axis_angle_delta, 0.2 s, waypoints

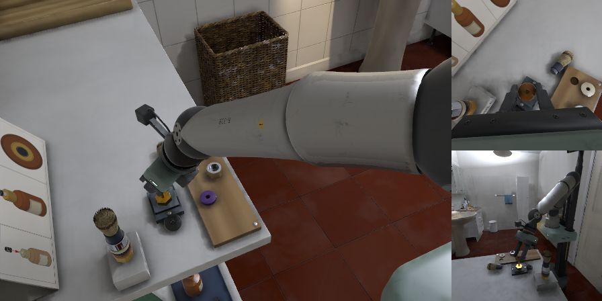R 461 488 86, 46 34 -82, 59 -81 0, 34. Camera -20 505 636, 65 -22 -73, -39 -92 -6

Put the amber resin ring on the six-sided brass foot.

position: -0.1 0.1 0.0; rotation: 0.78 -0.63 -0.08 0.1; gripper: 0.0
